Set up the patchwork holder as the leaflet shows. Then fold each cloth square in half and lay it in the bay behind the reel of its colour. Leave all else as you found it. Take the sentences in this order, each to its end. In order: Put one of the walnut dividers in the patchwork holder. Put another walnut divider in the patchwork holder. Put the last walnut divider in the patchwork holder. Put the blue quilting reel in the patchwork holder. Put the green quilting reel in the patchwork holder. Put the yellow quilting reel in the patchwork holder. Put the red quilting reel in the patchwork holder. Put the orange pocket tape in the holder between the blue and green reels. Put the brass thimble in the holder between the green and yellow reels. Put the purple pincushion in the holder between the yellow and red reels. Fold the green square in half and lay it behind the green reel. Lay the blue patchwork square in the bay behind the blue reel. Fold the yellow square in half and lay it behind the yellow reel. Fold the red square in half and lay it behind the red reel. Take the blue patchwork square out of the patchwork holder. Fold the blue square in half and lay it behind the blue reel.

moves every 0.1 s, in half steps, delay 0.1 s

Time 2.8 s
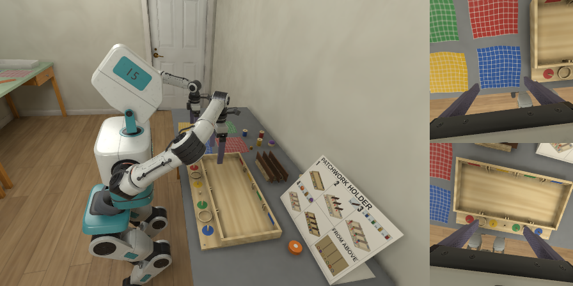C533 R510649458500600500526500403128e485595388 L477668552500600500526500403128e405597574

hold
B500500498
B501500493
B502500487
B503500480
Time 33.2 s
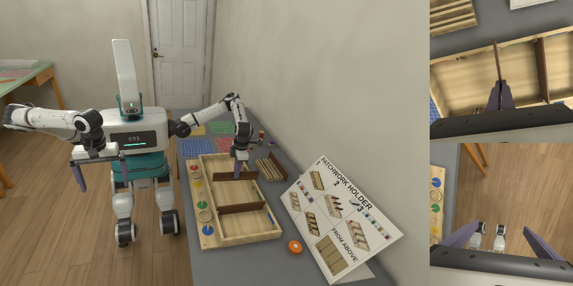C533 R410649396500600500404500472128e339594418 L536680456500600501516501401005e530611531

L494530492
L497528497
L498518501
L501506502500500500500
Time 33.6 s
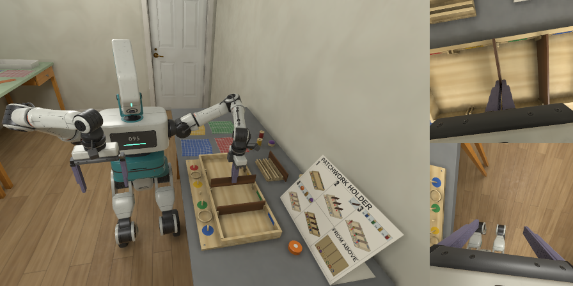C533 R410649396500600500404500472128e339594418 L535686454500600500521500402005e531612529

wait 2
L500500500
L499502498
L499506498
L500508500500498500500
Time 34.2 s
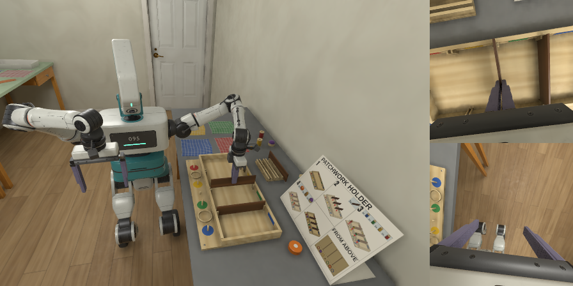C533 R410649396500600500404500472128e339594418 L535687454500600500521500402005e532613529

L498508501
L500508500
L500510500
L500510500
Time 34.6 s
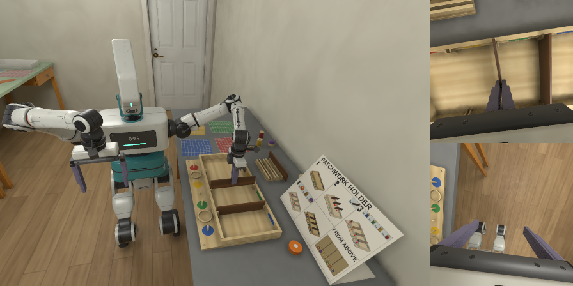C533 R410649396500600500404500472128e339594418 L535689454500600500522500402005e532613529

L500506500
hold
hold
L500508500
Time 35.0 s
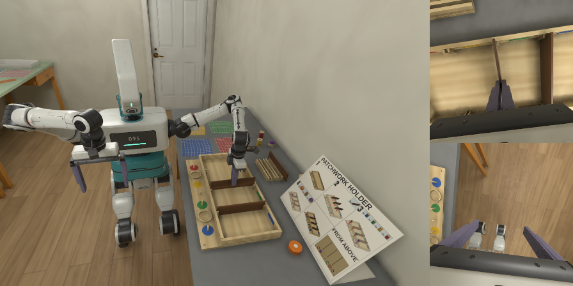C533 R410649396500600500404500472128e339594418 L535690454500600500522500402005e532614529

L500514500
L500518500
L500518500
L500516500
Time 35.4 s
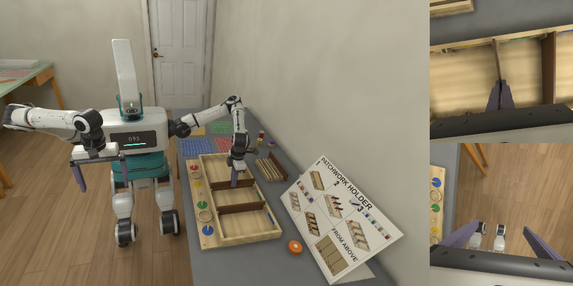C533 R410649396500600500404500472128e339594418 L535693454500600500522500402005e533615529

L500514500
L500512500
L500508500
L500506500
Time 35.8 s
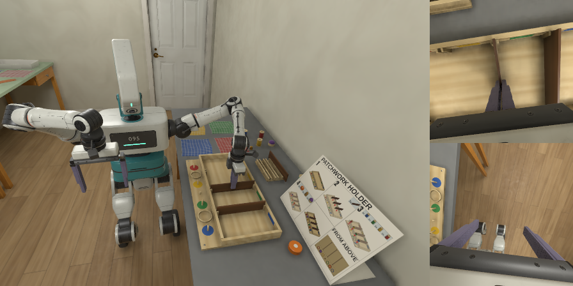C533 R410648396500600500404500472128e339594418 L535696454500600500522500402005e533616529

hold
hold
L500504500
L500502500500500500525
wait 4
